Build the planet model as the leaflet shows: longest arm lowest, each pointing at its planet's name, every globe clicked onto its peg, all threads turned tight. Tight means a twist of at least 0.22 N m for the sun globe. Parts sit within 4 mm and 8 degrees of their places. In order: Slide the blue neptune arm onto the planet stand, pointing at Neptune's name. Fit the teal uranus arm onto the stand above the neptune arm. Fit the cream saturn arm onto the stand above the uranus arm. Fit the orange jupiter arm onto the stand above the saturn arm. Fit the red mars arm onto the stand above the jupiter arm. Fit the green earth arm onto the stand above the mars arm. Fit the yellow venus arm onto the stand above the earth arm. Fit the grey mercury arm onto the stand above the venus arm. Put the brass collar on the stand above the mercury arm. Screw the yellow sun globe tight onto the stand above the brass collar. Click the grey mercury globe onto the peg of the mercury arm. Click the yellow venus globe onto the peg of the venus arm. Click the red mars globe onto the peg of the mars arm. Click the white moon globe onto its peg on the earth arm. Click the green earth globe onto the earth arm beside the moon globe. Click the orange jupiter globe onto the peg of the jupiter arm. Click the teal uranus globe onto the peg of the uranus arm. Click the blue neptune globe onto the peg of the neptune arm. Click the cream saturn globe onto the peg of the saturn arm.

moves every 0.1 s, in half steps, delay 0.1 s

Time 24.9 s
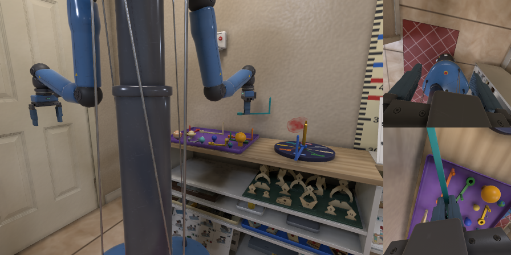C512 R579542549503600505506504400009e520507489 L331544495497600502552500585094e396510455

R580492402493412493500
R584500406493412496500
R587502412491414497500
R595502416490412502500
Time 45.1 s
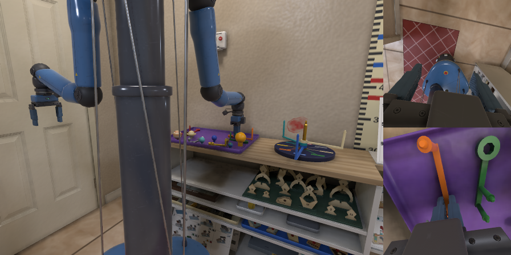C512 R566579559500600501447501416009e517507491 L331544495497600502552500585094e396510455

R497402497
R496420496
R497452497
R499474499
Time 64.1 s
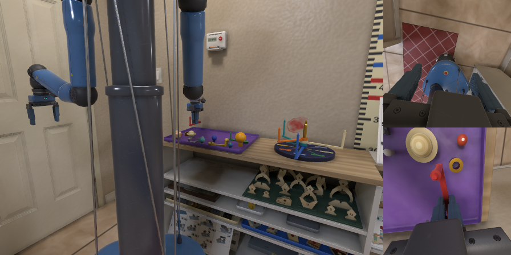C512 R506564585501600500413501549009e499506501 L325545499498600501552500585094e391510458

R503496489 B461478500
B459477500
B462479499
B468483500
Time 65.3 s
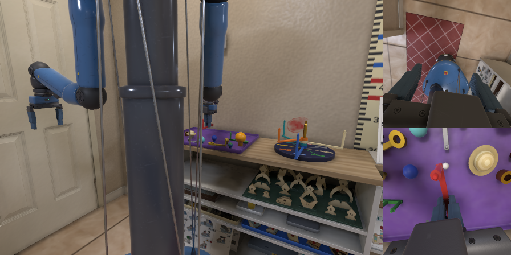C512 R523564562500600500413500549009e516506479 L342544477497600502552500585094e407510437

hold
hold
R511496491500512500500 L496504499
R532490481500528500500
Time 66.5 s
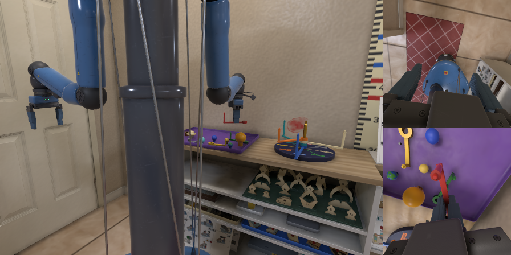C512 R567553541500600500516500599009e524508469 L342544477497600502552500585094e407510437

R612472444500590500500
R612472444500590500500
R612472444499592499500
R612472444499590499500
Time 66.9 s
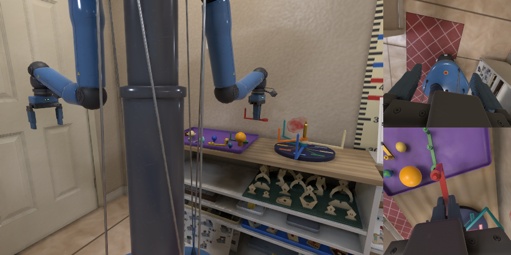C512 R589547530499600501570500572009e530507470 L342544477497600502552500585094e407510437

R612470444499590499500
R611470443499590499500
R611474443499590499500
R609476444499590499500
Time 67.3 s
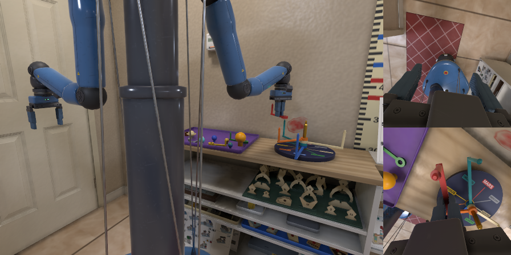C512 R617541517500600500600500502009e548502473 L342544477497600502552500585094e407510437

R604482447500584500500
R594488451501576499500
R564494465500554497500
R534496480500530497500
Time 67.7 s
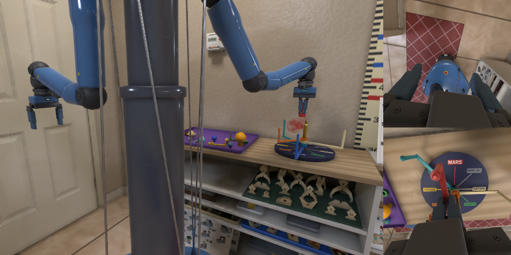C512 R637538507499600500586501448009e561495473 L342544477497600502552500585094e407510437

R514498488499516499500
R507500493500508500500
hold
hold
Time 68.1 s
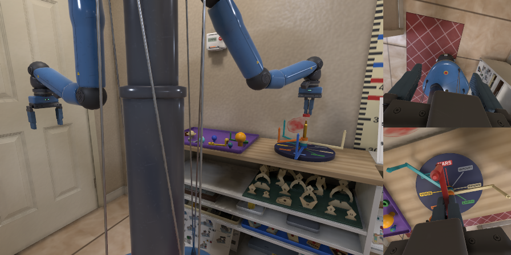C512 R640538506500600500581500442009e563493473 L342544477497600502552500585094e407510437

hold
R497512494
R496524493
R496530496501502499500
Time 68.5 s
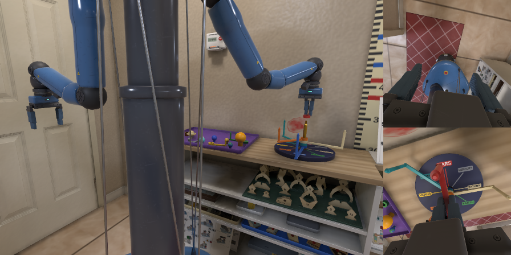C512 R640541505500600500581500442009e563494472 L342544477497600502552500585094e407510437

R497532497
R496532496
R496532496
R497532497
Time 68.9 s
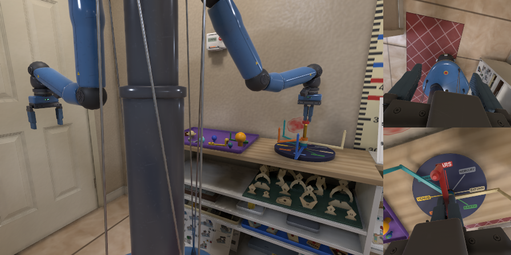C512 R640547505500600500581500441009e562494472 L342544477497600502552500585094e407510437

R497534497500500500500
R496544496
R496552496
R496546496
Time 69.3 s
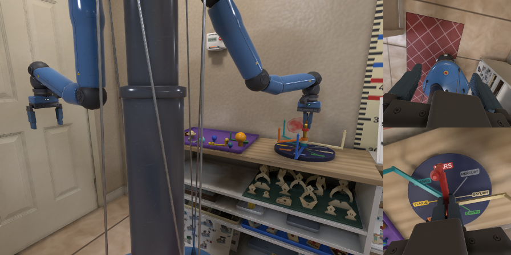C512 R640556505500600500581500441009e562495472 L342544477497600502552500585094e407510437

R496532496
R496520496
R494512497
hold
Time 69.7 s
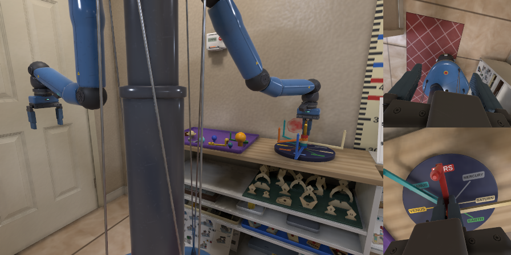C512 R640563505500600500581500441009e562494472 L342544477497600502552500585094e407510437

R496500496
R496500496
hold
R496500496500500500513
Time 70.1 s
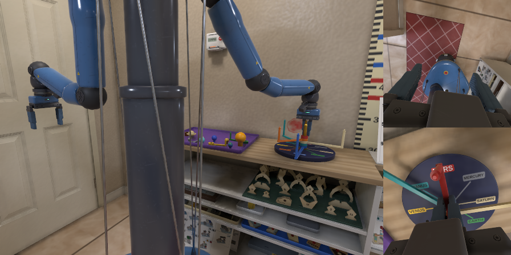C512 R640564505500600500581500441009e562494472 L342544477497600502552500585094e407510437

hold
hold
hold
R497494497
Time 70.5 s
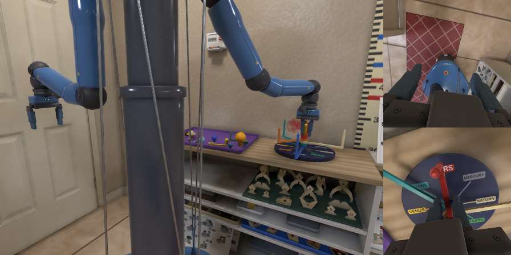C512 R640564505500600500581500441022e562494472 L342544477497600502552500585094e407510437

R496480499
R493468499500498500500
R482470505500492500500
R465480513500480500500
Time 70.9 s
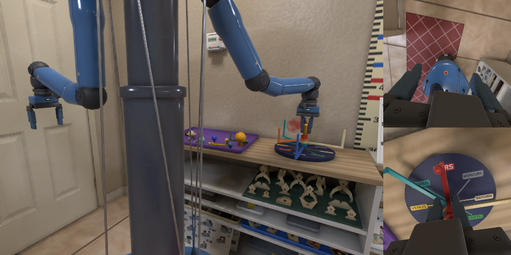C512 R638559506500600500583500444022e561495472 L342544477497600502552500585094e407510437

R434490528500462500500
R403498540500446500500
R386502549500436500500
R379502553500432500500
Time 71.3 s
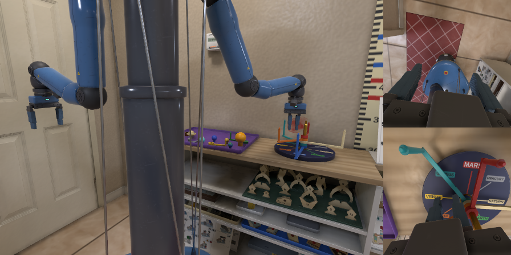C512 R623558513500600500596500472022e551500472 L342544477497600502552500585094e407510437

R375502555500430500500
R377502553501430501500
R377502553501430501500
R377502553500430500500
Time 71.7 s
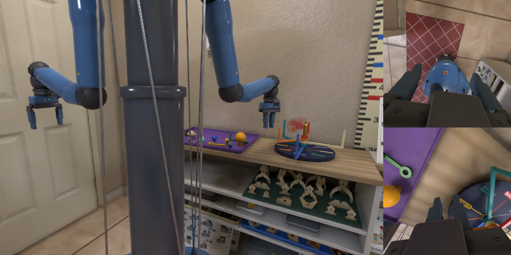C512 R596558526501600500597499525022e535506470 L342544477497600502552500585094e407510437

R379502553499432501500
R388508550500438503500
R412528537501452501500
R441548524501466501500
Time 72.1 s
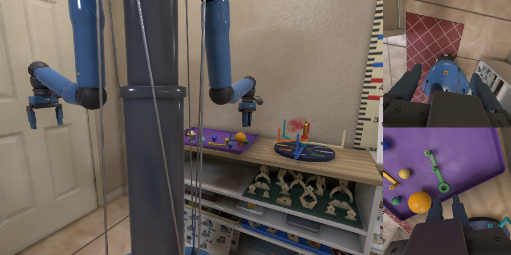C512 R570560538501600500571500570022e524509467 L342544477497600502552500585094e407510437

R469550512501482501500
R490538502
R497524497
R497514497
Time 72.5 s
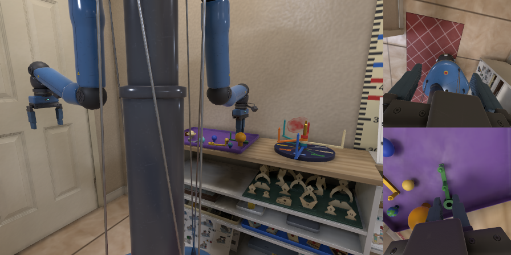C512 R566568540500600500565500576022e523509467 L342544477497600502552500585094e407510437

hold
hold
hold
R497516497
R497534497
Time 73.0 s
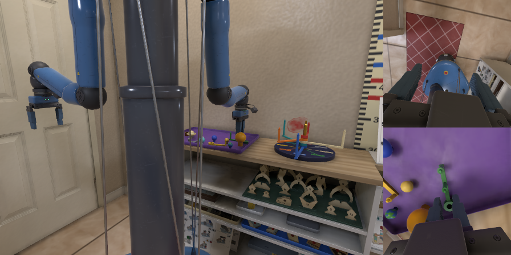C512 R566570540500600500565500576022e523509467 L342544477497600502552500585094e407510437

R497544497
R497544497
R497532497
R497516497
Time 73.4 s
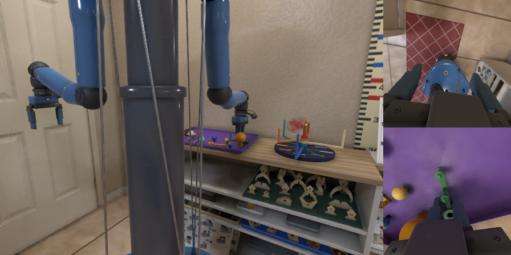C512 R566579540500600500565500576022e523509468 L342544477497600502552500585094e407510437

hold
hold
hold
hold
R497500497500500500478
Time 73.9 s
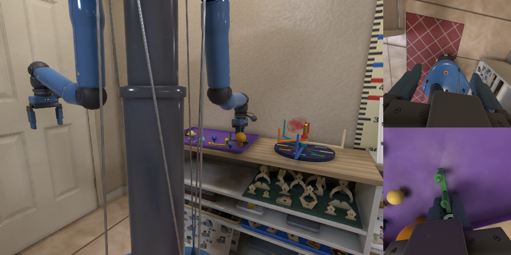C512 R566580540500600500565500576022e523509468 L342544477497600502552500585094e407510437

hold
hold
hold
hold
hold
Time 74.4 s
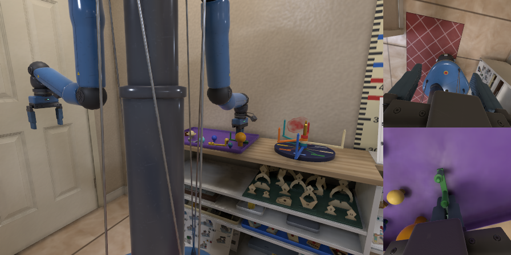C512 R566581540500600500566500576009e523509468 L342544477497600502552500585094e407510437

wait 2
R497496497 L497498497
R497484497e519476529 L497488497e508484494
R499474496e519464529 L497478497e510472496
R500476497e520464531 L497478497e510472496
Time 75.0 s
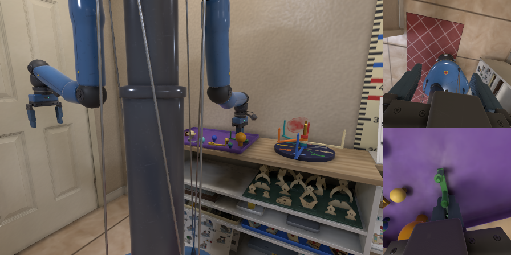C512 R566578540500600500566500576009e523507468 L342541477497600502552500585094e407509437

R497488497e519478529 L497490497e510486496
hold
hold
hold
hold
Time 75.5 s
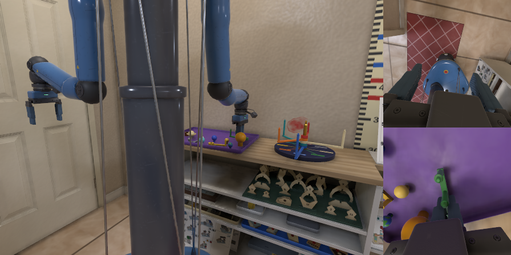C512 R566576540500600500566500576009e523504468 L342539477497600502552500585094e407505436

R499482496
R500458494500504500500
R508428489500520500500
R521402481500538500500
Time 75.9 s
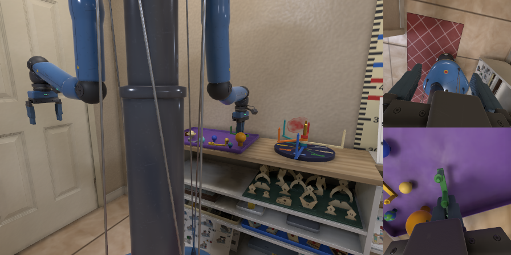C512 R567567539500600500570500571009e523504467 L342539477497600502552500585094e407505437

R535388470499558501500
R546388461499576501500
R554408455501588499500
R558434454503594497500
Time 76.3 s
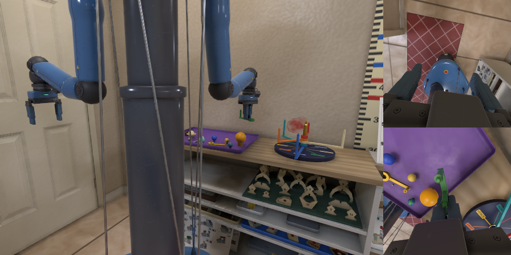C512 R577543531501600501597499525009e525504466 L342539477497600502552500585094e407505437

R557464452501596499500
R558486451501596499500
R557498452500594500500
R557500452501594501500
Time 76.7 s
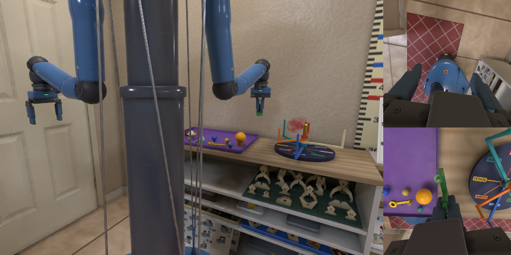C512 R590539521502600501588499453009e529503466 L342539477497600502552500585094e407505437

R556500451501594501500
R556500451499594501500
R556500451499594501500
R556500451500594500500
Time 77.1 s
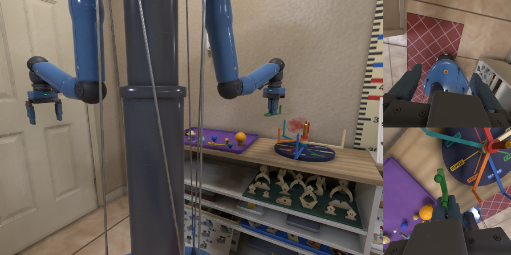C512 R601538512501600500543500410009e533503466 L342539477497600502552500585094e407505437

R554500452500594500500
R554498452499594501500
R556500451500594500500
R556500451500594500500
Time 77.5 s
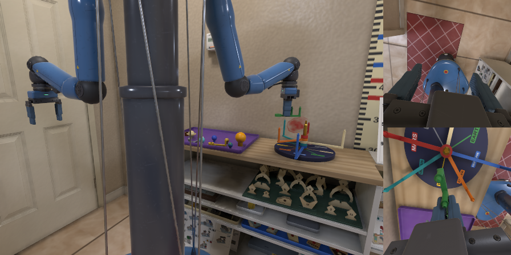C512 R616539501500600500464500407009e542500465 L342539477497600502552500585094e407505437

R556498451500594500500
R554498452499592499500
R553500454500590497500
R549500458500582497500
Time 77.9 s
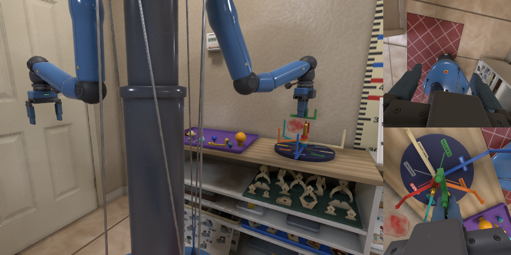C512 R627538492500600500416499446009e548498464 L342539477497600502552500585094e407505437

R532500470500558500500
R515498481500532500500
R507498490500516497500
R504498493500510497500
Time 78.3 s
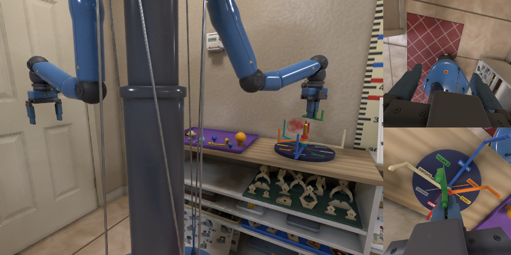C512 R634538486500600500402500481009e554496463 L342539477497600502552500585094e407505437

R500500494500504500500
hold
hold
hold
hold
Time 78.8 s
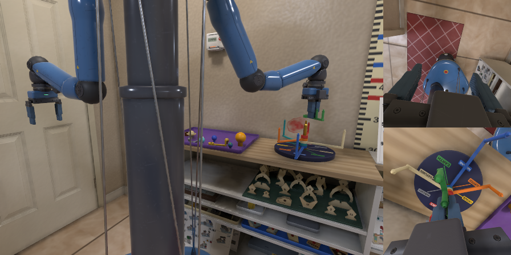C512 R634538486500600500401500484009e555495463 L342539477497600502552500585094e407505437

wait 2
R497508497
R499520499
R499528499
R497530497
